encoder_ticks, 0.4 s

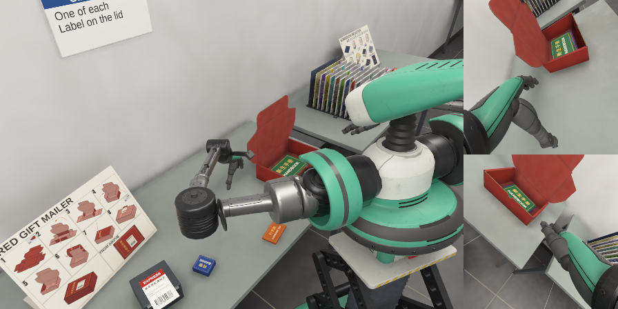R joints 106 87 -106 118 93 -50 -10, 446 -299 150, -5 -4 -100, 79 62 -6, 30, tips 55 104 74, 27 143 97, 5 154 102, -18 145 98, -40 123 85. L joints 110 86 -110 117 92 -50 -9, 450 302 148, -4 4 -100, -78 62 6, 96, tips 15 21 118, 22 -116 119, 4 -116 120, -12 -116 116, -28 -112 97. Torso joints 252. Base. Camera -438 585 930, 77 -24 -59, -34 -94 -6
3252,3039,840,3385,3104,1473,1937,30,55,104,74,27,143,97,5,154,102,-18,145,98,-40,123,85,3298,3029,791,3382,3099,1482,1941,96,15,21,118,22,-116,119,4,-116,120,-12,-116,116,-28,-112,97,252,0,0,2048

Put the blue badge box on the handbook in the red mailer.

3251,3040,840,3383,3107,1475,1932,29,55,104,74,27,143,97,5,153,102,-18,145,98,-40,122,85,3298,3027,791,3383,3096,1482,1946,96,14,21,118,21,-116,119,4,-115,120,-12,-116,116,-28,-114,96,252,1,-80,2163
